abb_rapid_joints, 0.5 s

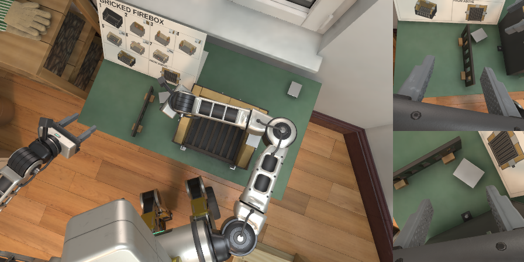R joints 83 44 -92 102 -106 61 22, 511 -130 175, 32 26 -91, 62 -78 0, 68. L joints 111 61 -106 117 -83 44 5, 478 140 324, 44 -54 -72, -77 -64 0, 59. Torso joints 395. Base. Camera 273 -179 1184, 10 -2 -100, -28 -96 -1
T_ROB_R: MoveAbsJ [82.7,44.3,-92.4,101.8,-105.7,60.9,22.3], vmax, fine, tool0;
T_ROB_R: g_MoveTo 67.7;
T_ROB_L: MoveAbsJ [110.7,61.3,-105.5,116.9,-83.4,43.9,5.3], vmax, fine, tool0;
T_ROB_L: g_MoveTo 59.2;
Set_torso [394.8];
Set_base [0.0,0.0,0.0];

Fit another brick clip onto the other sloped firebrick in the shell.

T_ROB_R: MoveAbsJ [79.1,29.8,-93.1,72.7,-89.7,66.3,-28.7], vmax, fine, tool0;
T_ROB_R: g_MoveTo 72.6;
T_ROB_L: MoveAbsJ [110.7,61.4,-105.5,116.9,-83.4,43.9,5.2], vmax, fine, tool0;
